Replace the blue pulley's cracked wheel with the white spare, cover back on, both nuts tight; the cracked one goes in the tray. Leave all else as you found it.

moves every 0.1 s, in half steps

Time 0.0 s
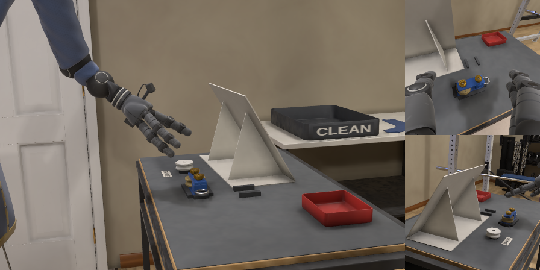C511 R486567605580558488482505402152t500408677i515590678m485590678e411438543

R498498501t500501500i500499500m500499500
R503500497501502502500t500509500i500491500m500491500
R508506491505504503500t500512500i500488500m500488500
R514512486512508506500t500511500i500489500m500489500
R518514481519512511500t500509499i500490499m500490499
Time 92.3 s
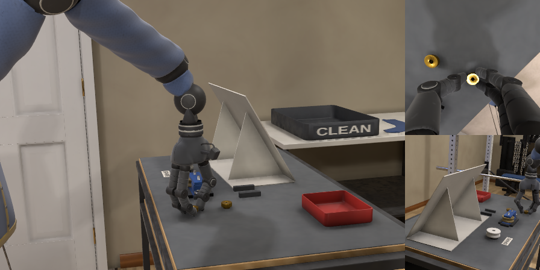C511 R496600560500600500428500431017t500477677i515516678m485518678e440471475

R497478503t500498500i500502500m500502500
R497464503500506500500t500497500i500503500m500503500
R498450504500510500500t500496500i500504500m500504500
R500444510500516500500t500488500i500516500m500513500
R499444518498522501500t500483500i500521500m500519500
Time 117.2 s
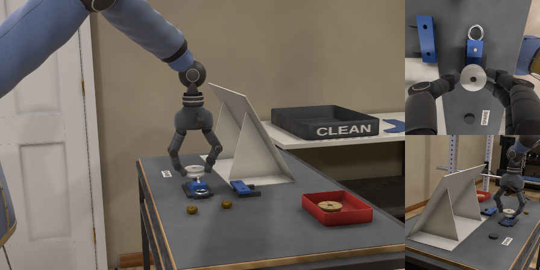C511 R497590612500600500402500481050t500463676i515536678m485536678e449469517

R497510503
R497510503
R497508503
R498508501
R498510501
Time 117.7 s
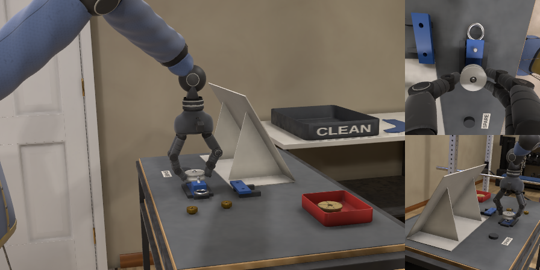C511 R497593612500600500402500481050t500463676i515536678m485536678e451471517

R497510503
R497508503
R498508504
R500508503e504504505
R498506501
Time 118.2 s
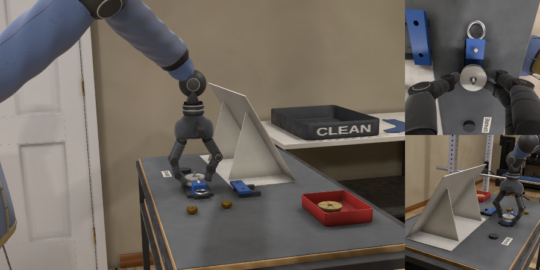C511 R497596612500600500402500481050t500463676i515536678m485536678e452472517

R497502503
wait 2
Rt500504499i500496499m500497499
R497494503t500499500i500499500m500499500
R497488503t500498500i500502500m500502500
R498478501t500498500i500503500m500503500
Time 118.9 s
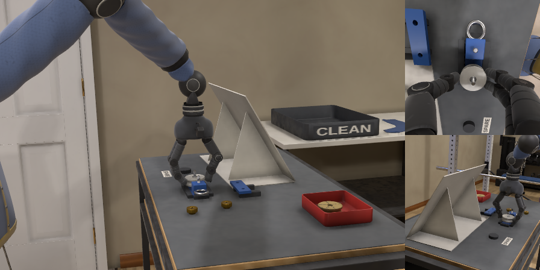C511 R497596612500600500402500481053t500461677i515536679m485536678e451472517

R500464503t500497500i500504500m500504500
R503456500t500496500i500505500m500504500
R513454494i500503500
R528458487
R549470478
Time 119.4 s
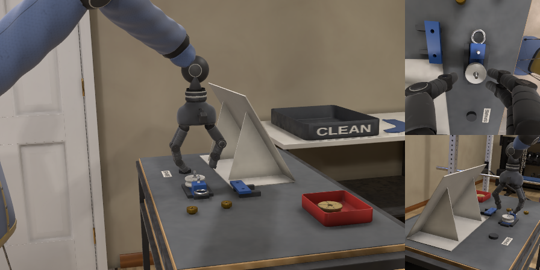C511 R500585610500600500402500481061t500457677i515541679m485541678e448467517

R566484470e501502504
R577496464500498500500e506508508
R581500463
R575508466
R562516471
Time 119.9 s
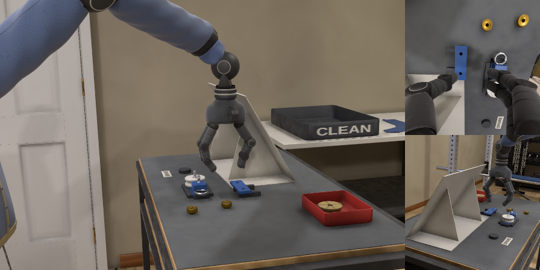C511 R521584601499600501402499480061t500457677i515541679m485541678e450469518

R545520479
R528518487
R515516493
R504512499
R501504502
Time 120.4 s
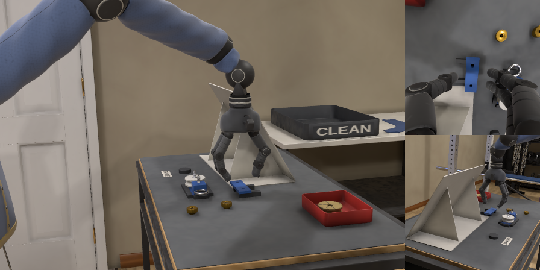C511 R529590597500600500402500480061t500457677i515541679m485541678e453474518

hold
R497498503
R497498503
Rt500504500i500495500m500496500
R498506501t500505500m500495500
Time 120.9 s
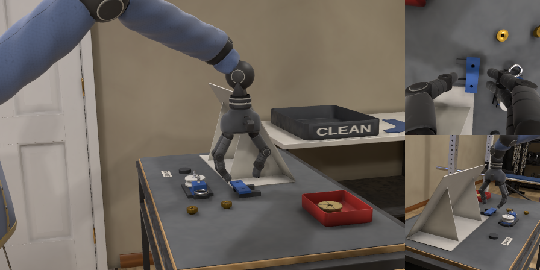C511 R529590597500600500402500480061t500457677i515541679m485541678e453474518

R498516501t500505500i500494500m500495500
R497524500t500505500i500494500m500495500
R497528500t500505500i500494500m500495500
R498526501t500505500i500494500m500495500
R498522501t500505500i500494500m500495500
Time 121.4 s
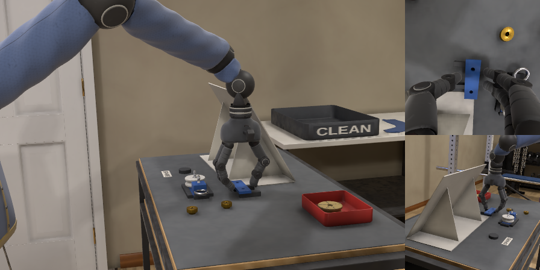C511 R529597597500600500402500480044t500465677i515532679m485533678e455477517

R497514503t500505500i500494500m500495500
R498508501t500505500i500494500m500495500
Rt500505500i500494500m500495500
Rt500505500i500498500m500495500
Rt500501500m500495500
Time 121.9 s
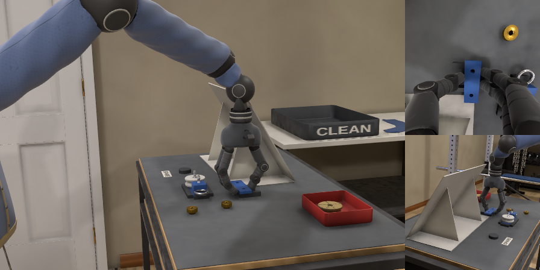C511 R529599597500600500402500480032t500472677i515525679m485526678e456479517

Ri500500499m500499500
Rt500505498i500494498m500497499
Rt500510497i500491497m500494498
Rt500513496i500488497m500491497
hold
R497496503i500490497
R497490503e499496508
R497480503
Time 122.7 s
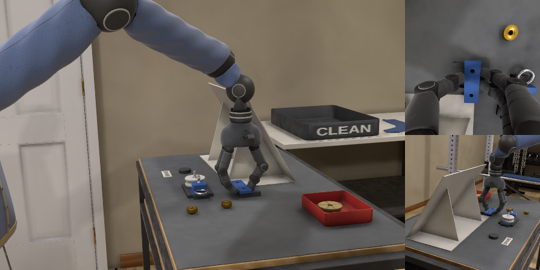C511 R529599597500600500402500480029t500473676i515524678m485525678e456478518

R497466503
R497456503
R490448503
R478448505
R459458507
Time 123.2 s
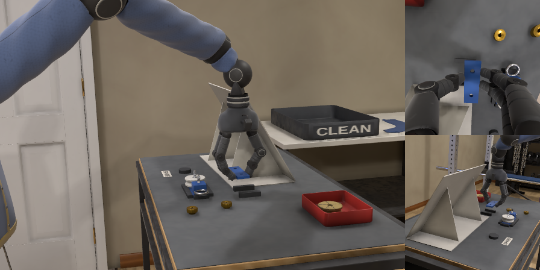C511 R527588597500600500402500480029t500473676i515524678m485525678e452472517

R439470510498502501500
R420484513e482482478
R409494514500502500500e484484474
R414500515500502500500e490492475
R429504511e498498481
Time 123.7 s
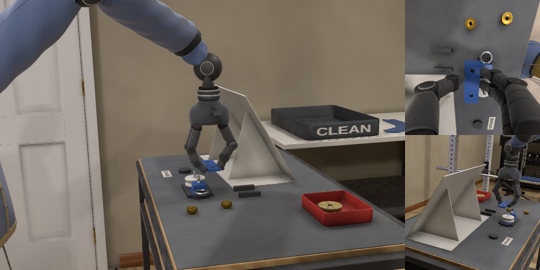C511 R506584600501600500402501482029t500473676i515524678m485525678e446466510

R451508509e501504489
R468508508e505506493
R481508505e506508498
R491504502
hold
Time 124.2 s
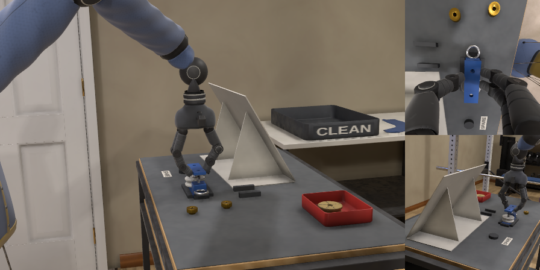C511 R498587601500600500402500482029t500473676i515524678m485525678e446466508

hold
R497498503
hold
hold
R498498501500502500500
R498500501
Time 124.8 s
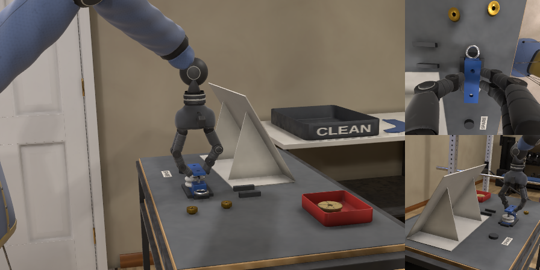C511 R498587601500600500402500483029t500473676i515524678m485525678e446467508

R498502501500502500500
R498506501
R497508503
R497508503
R498506501
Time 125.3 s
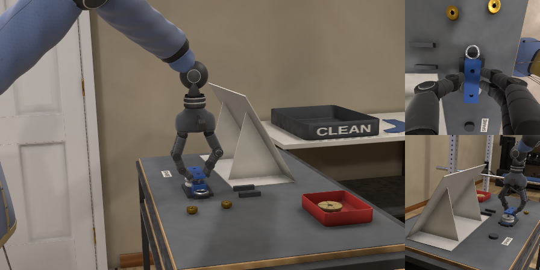C511 R498589601500600500401500483029t500473676i515524678m485525678e448468508

R498508501
R497508503
R497508503
R500506503
R498506501
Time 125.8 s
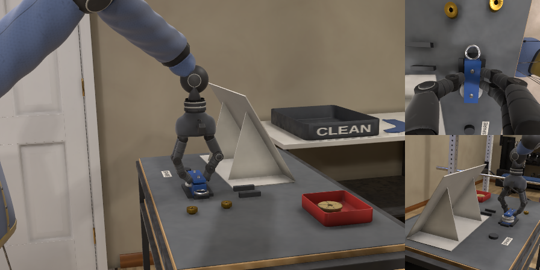C511 R498592601500600500401500483029t500473676i515524678m485525678e449469508

R498504501
R498502501
hold
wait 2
Rt500506498i500495499m500496499
R497494503t500501500i500499500m500499500
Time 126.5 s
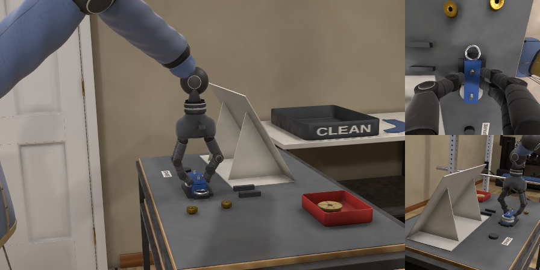C511 R498593601500600500401500483029t500473676i515524678m485525678e449470508

R497486503500498500500t500498500i500502500m500502500
R498478501500492500500t500497500i500503500m500503500
R500468500500478500500t500496500i500504500m500504500
R497462497500460500500t500498500i500504500e477470506
R496466488500438500500i500504500m500503500e468462502
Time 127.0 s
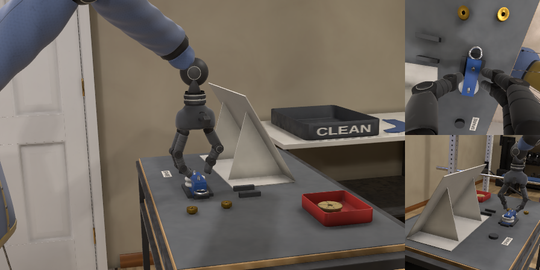C511 R498586600500600500408500461038t500468677i515529679m485529678e445465508

R496470475500420500500e465462495
R496480460500408500500e465466485
R496488450500404500500e465468479
R496494444500404500500e466470476
R496498444501406502500e465472479
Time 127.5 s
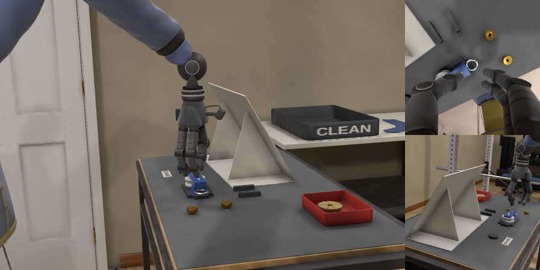C511 R498583588500600500471500404039t500468677i515531679m485530678e435455504

R495500445501408502500
R496498444500408500500
R495496443500408500500
R495498443500406500500
R495500445500410500500
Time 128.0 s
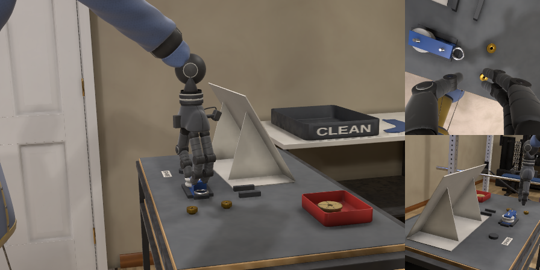C511 R497583572500600500555500416039t500468677i515531679m485530678e425448499

R494506448500418500500e499508460
R493516457500434500500e524534437
R498528466500456500500e536546443
R498534478498474501500e537546457
R497536490497488500500e539548466
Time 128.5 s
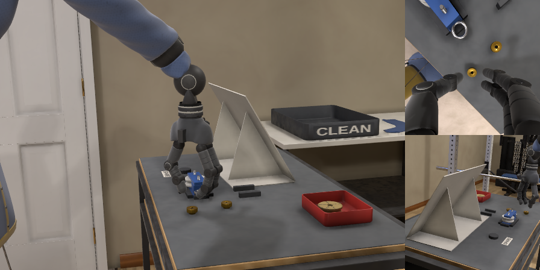C511 R496590562500600501586501450039t500468677i515531679m485531678e428454485

R496530495e536544471
R497520497
R497512500
hold
hold
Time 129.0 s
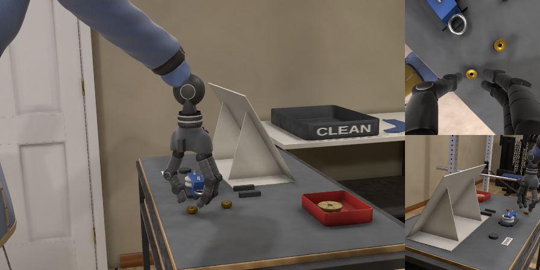C511 R496595561500600500587500450039t500468677i515531679m485531678e433460482

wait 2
R497498503
R495500504
R495504504
R497506503
R497508503
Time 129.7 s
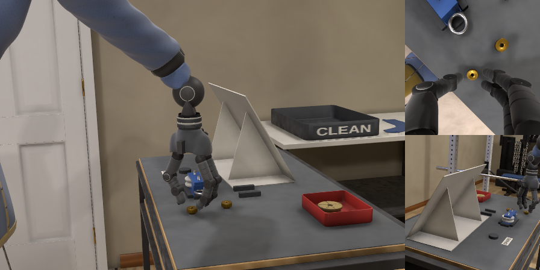C511 R495596561500600500587500450039t500468677i515531679m485531678e434461482

R497508503
R498506501
R498506501
R498508501
R497508503
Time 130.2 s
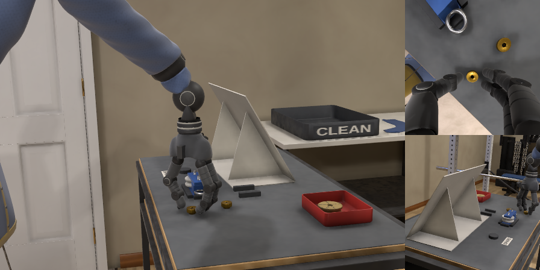C511 R495599561500600500587500450039t500468677i515531679m485531678e435462482

R497508503
R498508501
R498506501
R498504501
R497496503
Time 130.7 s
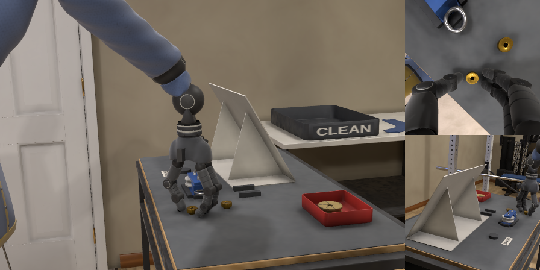C511 R495600561500600500587500450039t500469677i515531678m485530678e436463482

Rt500499500
hold
R498498501
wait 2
Rt500505500i500494500m500495500
hold
Rt500505500i500494500m500495500
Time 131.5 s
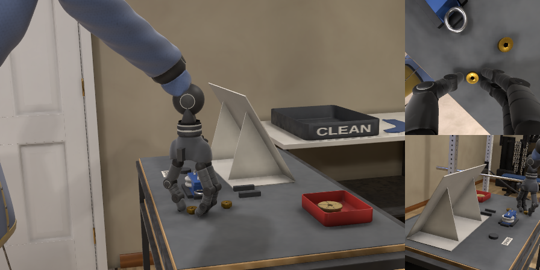C511 R495600561500600500587500450034t500471677i515528678m485527678e436463482

Rt500505500i500494500m500495500
Rt500505500i500494500m500495500
Rt500505500i500494500m500495500
Rt500501500i500494500m500495500
Rt500499500i500494500m500495500
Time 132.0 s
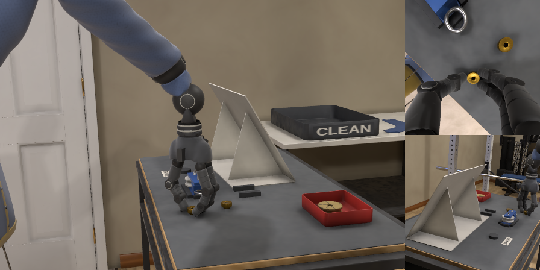C511 R495600561500600500587500450021t500477677i515520679m485521678e436463482

Ri500499500m500495500
Rm500495500
Rm500494500
Rt500504499i500496499m500498499
Rt500506498i500494498m500498498
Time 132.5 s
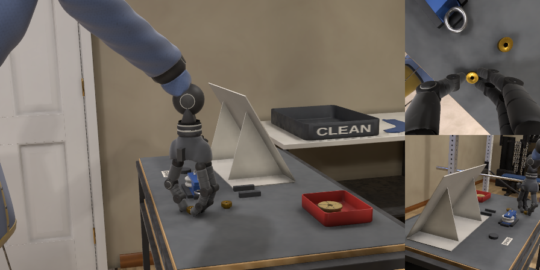C511 R495600561500600500587500450019t500475677i515518679m485516679e436463482

Rm500500499
Rm500498499
R497494503
R497488503t500505499m500497499
R498478501
